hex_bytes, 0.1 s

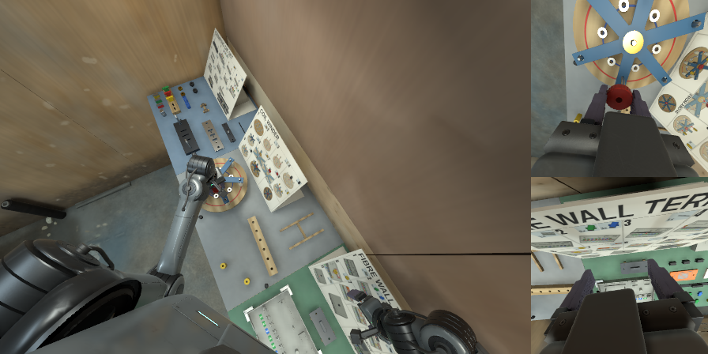R 314 742 -161, 0 100 0, 52 0 -86, 94. L -205 776 265, 0 100 0, 85 0 52, 42. Base. Head 29 68. Camera 969, 0 93 38, 100 0 0

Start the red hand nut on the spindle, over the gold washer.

8008008008008008000008F18408808067FF74EA97800800800800800
